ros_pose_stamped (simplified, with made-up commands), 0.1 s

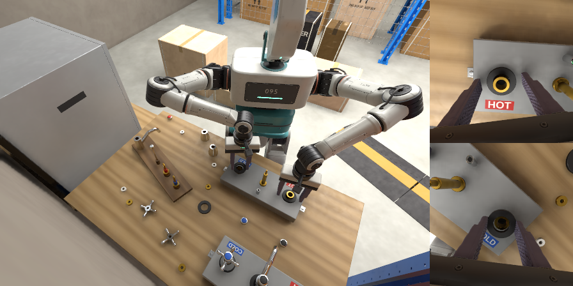R 349 -96 84, 3 1 -100, 12 -99 -1, 51. L 447 111 58, 0 0 -100, -22 -97 0, 76. Base. Camera 863 -117 870, -62 -10 -78, -13 99 -3
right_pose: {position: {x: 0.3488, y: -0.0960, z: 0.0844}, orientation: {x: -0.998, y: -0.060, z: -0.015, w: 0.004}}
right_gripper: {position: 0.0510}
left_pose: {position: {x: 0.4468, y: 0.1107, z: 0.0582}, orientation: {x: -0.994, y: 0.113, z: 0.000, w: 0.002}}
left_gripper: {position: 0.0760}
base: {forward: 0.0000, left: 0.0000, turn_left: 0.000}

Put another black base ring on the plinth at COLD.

right_pose: {position: {x: 0.3478, y: -0.0970, z: 0.0794}, orientation: {x: -0.998, y: -0.060, z: -0.017, w: 0.005}}
right_gripper: {position: 0.0412}
left_pose: {position: {x: 0.4469, y: 0.1106, z: 0.0585}, orientation: {x: -0.994, y: 0.113, z: 0.000, w: 0.002}}
